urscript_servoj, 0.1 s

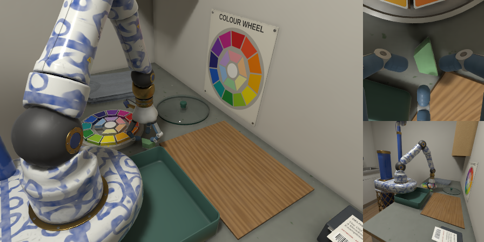R joints -43 39 -3 119 5 22 44, 354 259 44, -1 0 -100, 99 -12 -1, 42, tips 0 -29 132, 26 14 133, -25 15 132. Torso joints 582. Base. Camera 71 -413 614, 45 69 -56, 85 -53 3
servoj([-0.7568, 0.6767, -0.0445, 2.0847, 0.0864, 0.3871, 0.7647])
rq_move(179)
set_thumb([0.000, -0.029, 0.132])
set_index([0.026, 0.014, 0.133])
set_middle([-0.025, 0.015, 0.132])
set_torso([0.582])
set_base([0.000, 0.000, 0.0000])

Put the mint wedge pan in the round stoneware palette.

servoj([-0.7928, 0.6801, -0.0885, 2.0867, 0.1626, 0.3859, 0.9000])
set_index([0.025, 0.014, 0.132])
set_base([0.000, 0.000, 0.0003])
